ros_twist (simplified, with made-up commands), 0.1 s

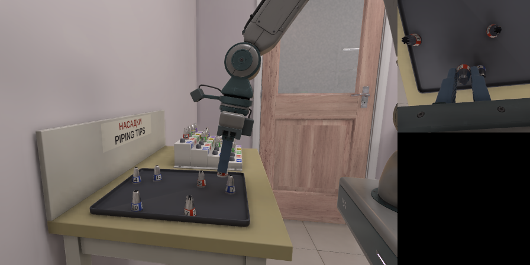R 435 13 82, 17 3 -98, 14 -99 -1, 20. Camera 336 484 233, 31 -94 -16, -95 -31 -1

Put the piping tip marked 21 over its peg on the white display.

twist: {linear: {x: 0.097, y: -0.195, z: 0.049}, angular: {x: 0.00, y: 0.00, z: 0.00}}
gripper: {position: 0.016}
